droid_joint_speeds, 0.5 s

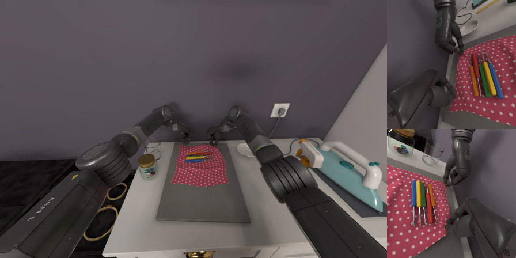R joints 85 2 -32 26 59 -75 -48, 706 -77 266, 0 0 -100, 52 86 0, 0, tips 15 36 125, 17 51 125, 7 45 63, -10 42 57, -22 42 51. L joints 92 6 -76 25 100 -64 -44, 711 72 265, 0 1 -100, -55 83 1, 0, tips 15 -44 124, 16 -56 125, 6 -44 66, -10 -41 59, -21 -41 53. Torso joints 225. Base. Camera 143 4 706, 85 4 -52, 4 -100 0

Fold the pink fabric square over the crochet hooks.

[-0.02, 0.01, 0.00, 0.04, 0.00, -0.01, 0.02, 1.00, 0.000, 0.000, 0.000, 0.000, 0.000, 0.000, 0.000, 0.000, 0.000, 0.000, 0.000, 0.000, 0.000, 0.000, 0.000, 0.00, 0.00, 0.00, 0.00, 0.00, 0.00, 0.00, 1.00, 0.000, 0.000, 0.000, 0.000, 0.000, 0.000, 0.000, 0.001, 0.002, 0.000, 0.000, 0.002, 0.000, 0.000, 0.000, 0.000, 0.000, 0.000, 0.000]
